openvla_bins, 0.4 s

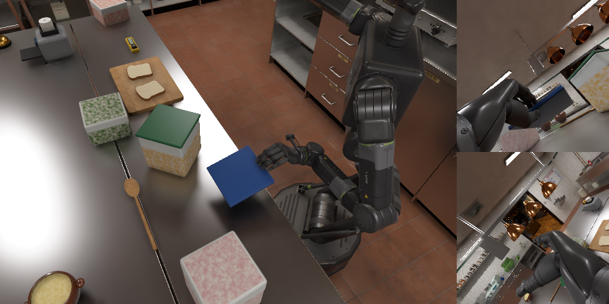R 98 -467 844, -46 67 -58, -89 -37 27, 96, tips 15 -12 123, 21 106 124, 4 106 125, -13 107 122, -28 104 102. L 108 37 1093, -86 49 -11, 21 55 81, 7, tips 16 -35 124, 21 -58 126, 4 -57 125, -13 -56 121, -27 -54 110. Camera 956, 1 -65 -76

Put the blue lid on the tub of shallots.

127 129 128 128 128 128 255 128 128 128 128 128 128 128 128 128 128 128 128 128 128 128 87 125 61 127 126 127 0 127 129 128 128 128 128 128 128 128 128 128 128 128 128 128
